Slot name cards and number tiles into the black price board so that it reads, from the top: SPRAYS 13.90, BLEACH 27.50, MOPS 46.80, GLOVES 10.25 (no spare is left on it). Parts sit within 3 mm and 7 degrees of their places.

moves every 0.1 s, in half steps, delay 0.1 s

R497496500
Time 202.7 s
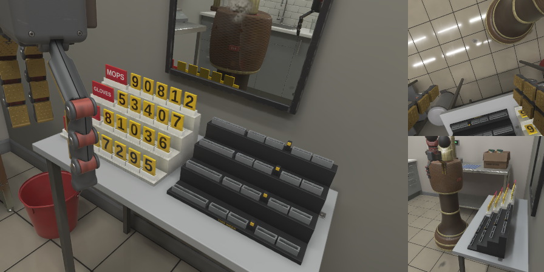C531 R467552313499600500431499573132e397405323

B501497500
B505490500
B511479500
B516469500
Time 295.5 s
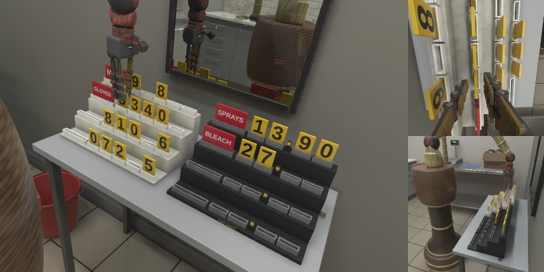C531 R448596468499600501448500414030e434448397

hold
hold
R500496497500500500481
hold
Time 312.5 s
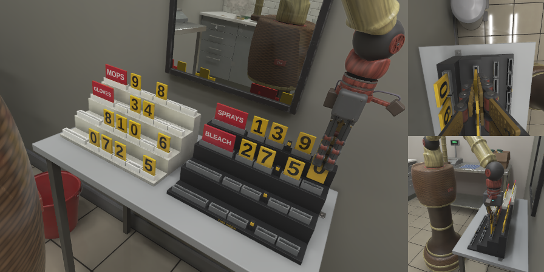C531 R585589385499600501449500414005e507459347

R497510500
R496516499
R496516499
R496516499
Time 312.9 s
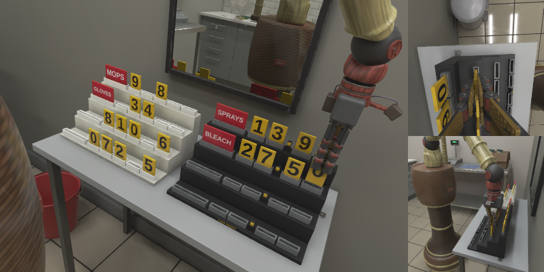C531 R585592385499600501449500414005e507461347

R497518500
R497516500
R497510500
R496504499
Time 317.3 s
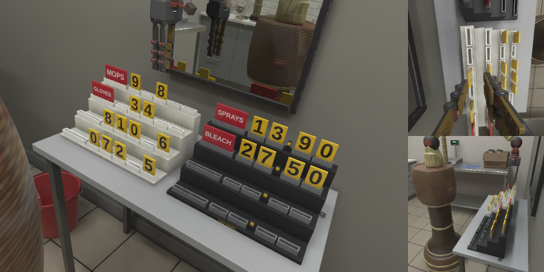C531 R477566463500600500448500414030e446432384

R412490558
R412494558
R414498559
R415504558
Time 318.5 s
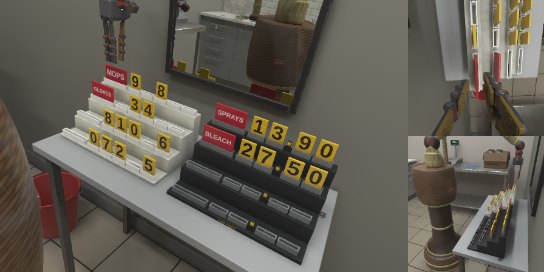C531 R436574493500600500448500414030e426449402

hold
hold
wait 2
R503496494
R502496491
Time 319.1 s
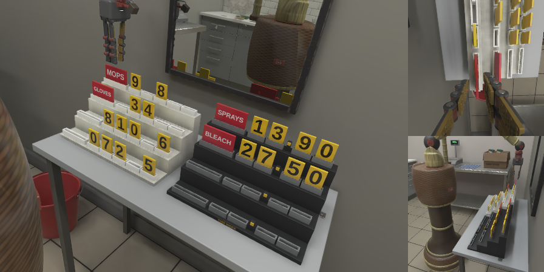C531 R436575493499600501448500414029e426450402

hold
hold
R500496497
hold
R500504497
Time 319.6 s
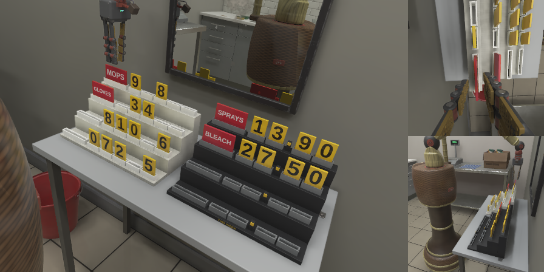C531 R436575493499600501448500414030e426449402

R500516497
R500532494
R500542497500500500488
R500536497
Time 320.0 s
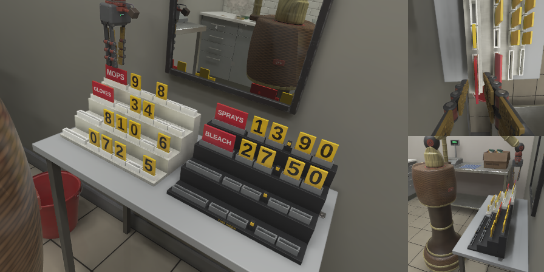C531 R436579493499600501448500414030e426452403

R500522497
R500508494
hold
hold
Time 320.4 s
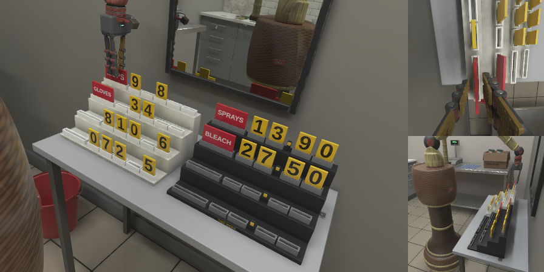C531 R436586493499600500448500414022e426456405

R500494497500500500482
hold
hold
hold
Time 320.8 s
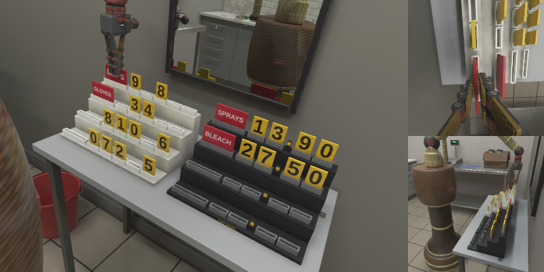C531 R436585493499600500448500414007e426456405

hold
hold
hold
R500486497
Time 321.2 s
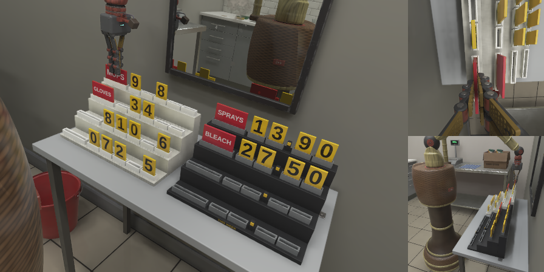C531 R436585493499600500448500414005e426456405

R500474497
R501454496
R501440493
R507420490
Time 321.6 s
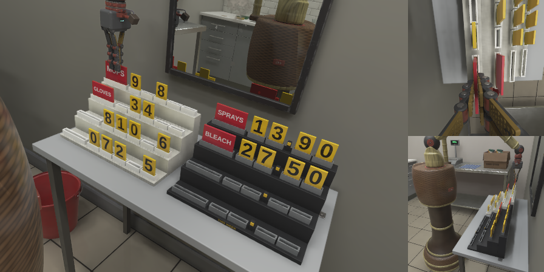C531 R436581493499600500448500414005e426453403

R513406482
R527406468
R542418454
R557440441
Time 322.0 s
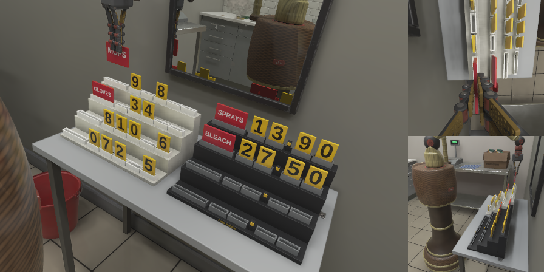C531 R439563489500600501449501414005e427440397

R566462430
R573488423
R573504423
R570518423
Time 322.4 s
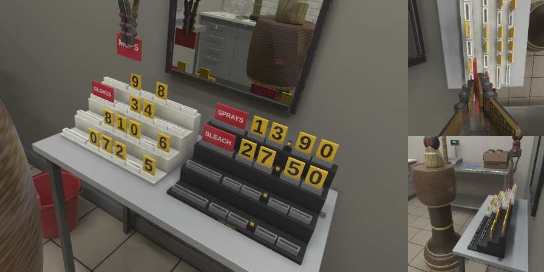C531 R453554475499600501448500414005e434428387

R569524425
R569530425
R569534427
R567538426
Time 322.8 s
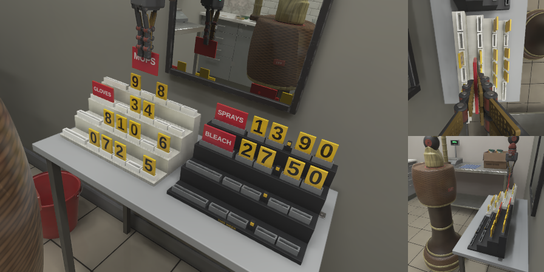C531 R468560459499600501448500414005e441425380

R567538426
R567538426
R566538427
R566538427
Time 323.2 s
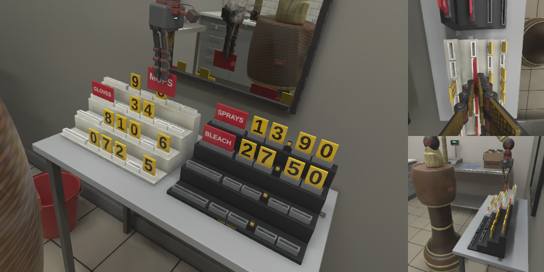C531 R483569444499600501448500414005e450426375

R566540430
R565542429
R563544428
R563546430
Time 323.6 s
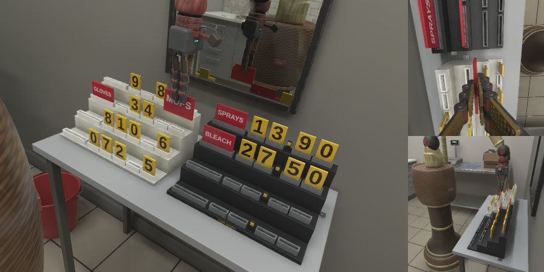C531 R498579428499600501448500414005e460429371

R562548432
R558550436
R553550445
R540548456
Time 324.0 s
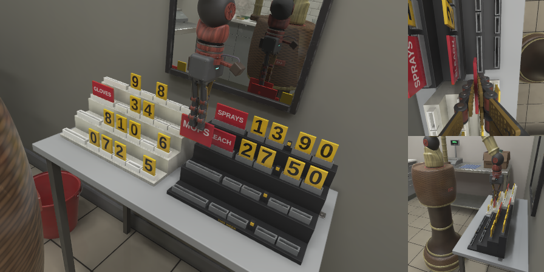C531 R511590414498600501448500414005e471435367

R528540469
R515528481
R504518490
R500506497
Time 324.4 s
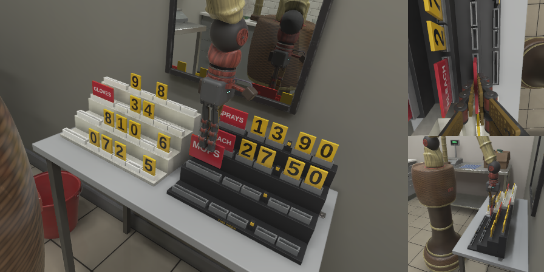C531 R518600407499600501448500414005e477442366

hold
hold
hold
R501506496
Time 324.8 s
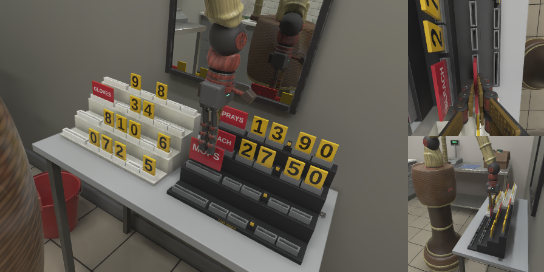C531 R518601407499600501448500414005e478443366

R501514496503500500500
R500516497
R501514499
R500518497
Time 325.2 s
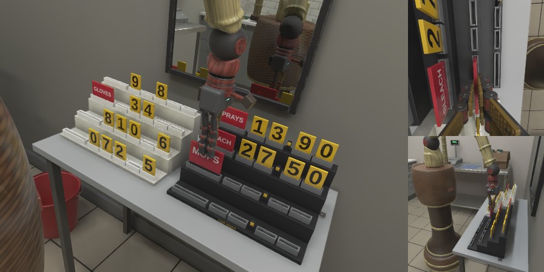C531 R518604407499600502448501414005e479445366

R498520496
R500516497
R500510497
hold
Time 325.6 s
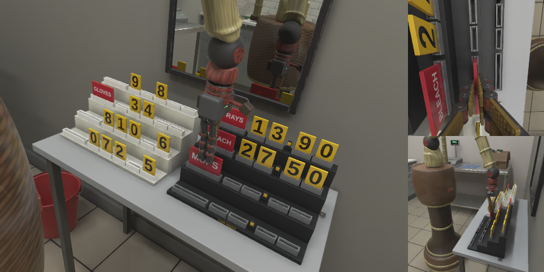C531 R518609407499600501448501414005e480449368

hold
R500496497
hold
hold
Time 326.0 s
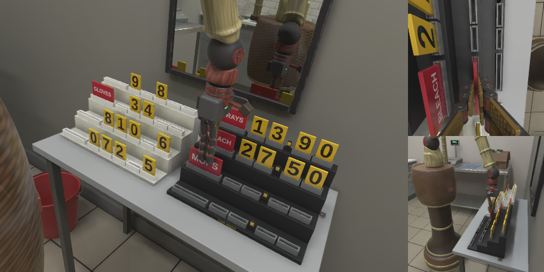C531 R518609407499600502448501414005e480449368

hold
R500496497500500500510
R500496497500500500508
hold
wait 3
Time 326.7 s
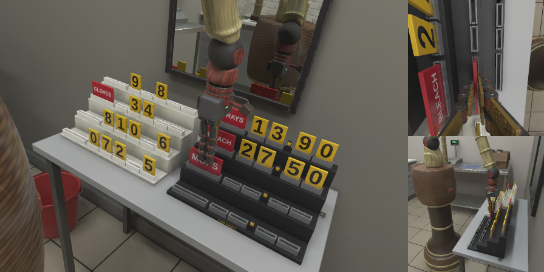C531 R518609407499600501448501414007e480449368

R500494497500500500516
R499486499
R497470500
R493446505
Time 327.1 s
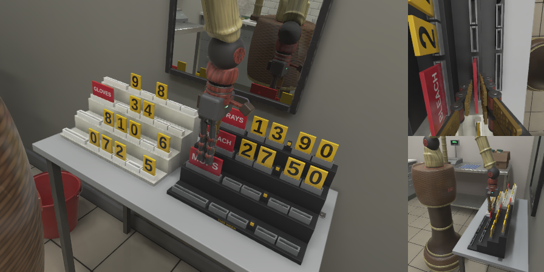C531 R518608407499600501448501414014e480448367

R482428514
R466422529
R451426545
R442438555
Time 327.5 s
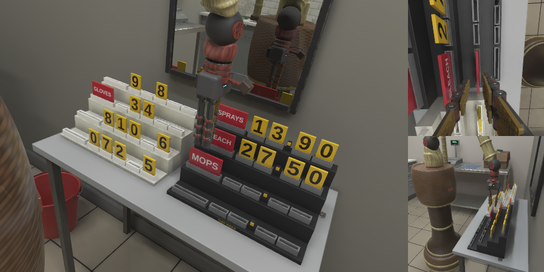C531 R514595410499600502448501414029e473438366

R435452563
R432464566
R431468567
R430472566
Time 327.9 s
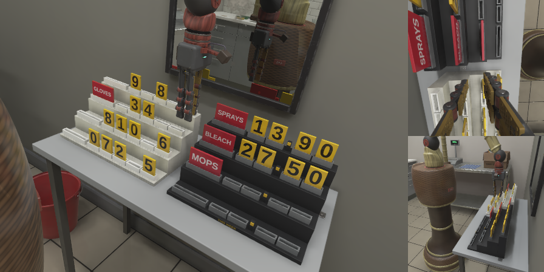C531 R501584424500600501448501414030e462431370

R430476566
R428482567
R430490566
R435500563
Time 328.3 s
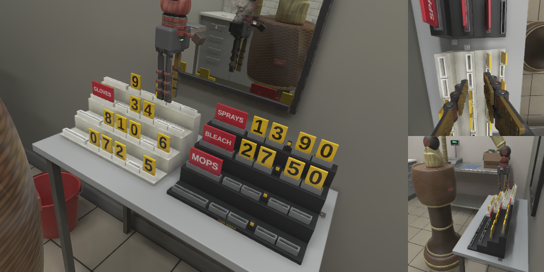C531 R485579440500600501448500414030e453431377

R444512552
R461524534
R477528520
R490522508
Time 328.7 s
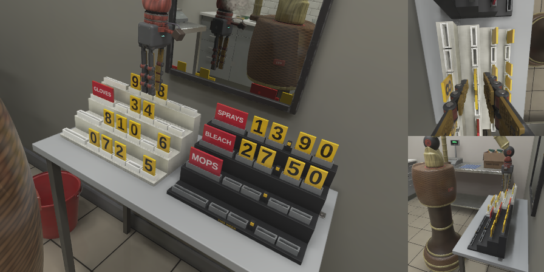C531 R473582452500600500448500414030e447435384

R497512500
R500504497
hold
hold
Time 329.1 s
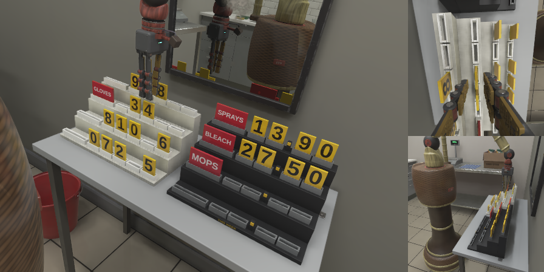C531 R472586453499600501448500414030e447438386

R500506497
R500518497
R498534496
R500542497500500500488
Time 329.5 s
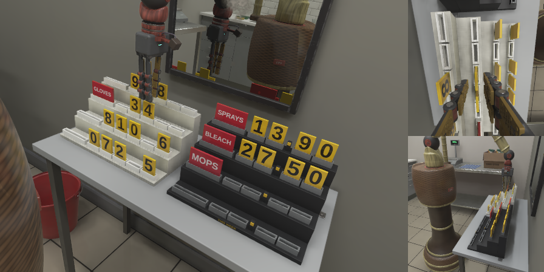C531 R472589453499600501448500414030e447440387

R500536494
R500522497
R500506497
hold
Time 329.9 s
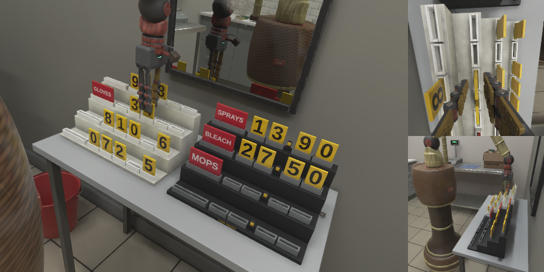C531 R472597453499600501448500414028e448445390

R498496496500500500478
hold
hold
R501496499
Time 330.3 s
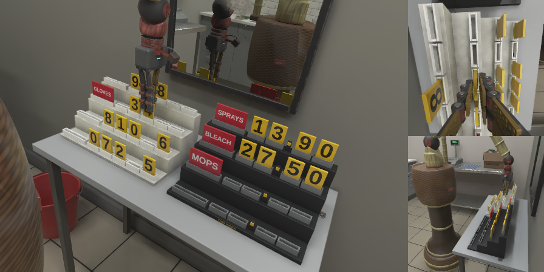C531 R472597453499600501448500414008e448446390

hold
hold
R500494497
R500484497
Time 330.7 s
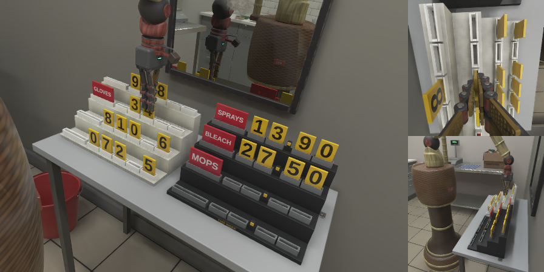C531 R472597453499600500448500414005e448446390

R501470496
R505454491
R515444484
R537440466
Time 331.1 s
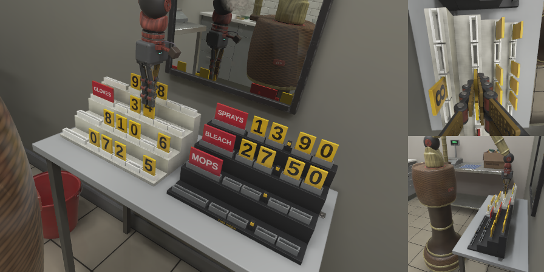C531 R472592452499600501448500414005e448442388

R558444445
R573454434
R580462430
R579470428
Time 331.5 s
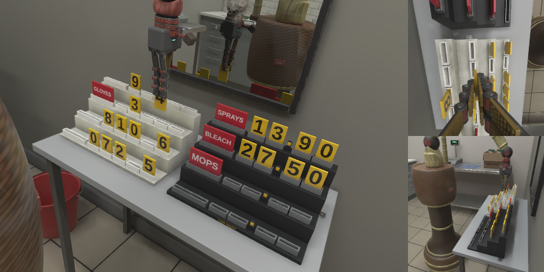C531 R483581443499600501448501414005e453432379

R579474428
R580478427
R583482427
R584488425
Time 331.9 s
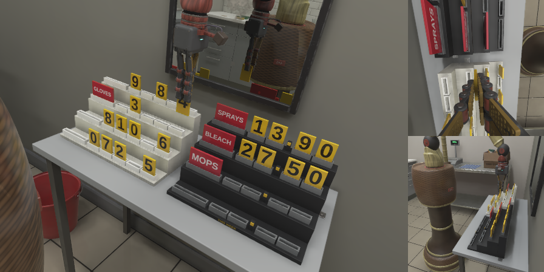C531 R501576427499600501448500414005e461427369

R584494425
R581504425
R580516427
R576534431
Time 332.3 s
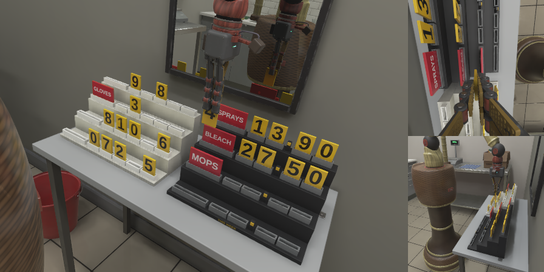C531 R519575411498600501448500414005e470427360

R569552439
R553570451
R538578464
R522572479
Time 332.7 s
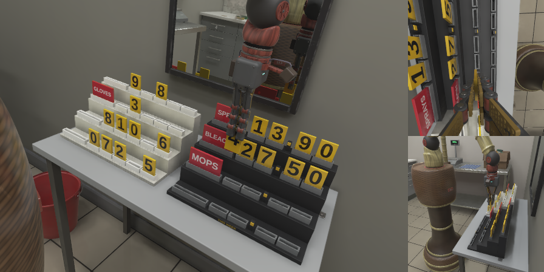C531 R533584399498600501448500414005e482435356

R508560491
R500542497
R499524499
R499508499
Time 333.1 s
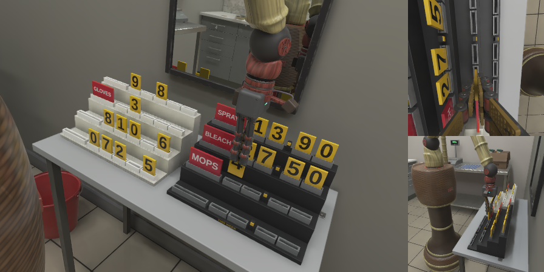C531 R537600395499600501448500414005e488445357

hold
hold
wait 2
R497496500
R496496502
